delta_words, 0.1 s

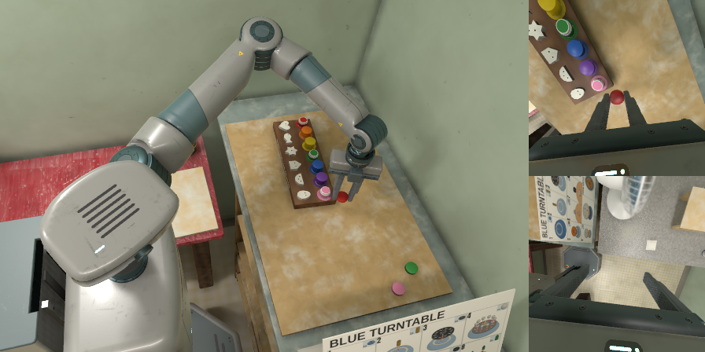R 219 548 -144, 0 100 0, 24 0 -97, 128. L 284 938 627, 0 100 0, 99 0 -14, 33. Base. Camera 1888, 5 81 59, 100 -6 0

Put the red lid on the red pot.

R left 1 tipaway 0 L left 26 away 90 ccw 5 close 4 B500500500
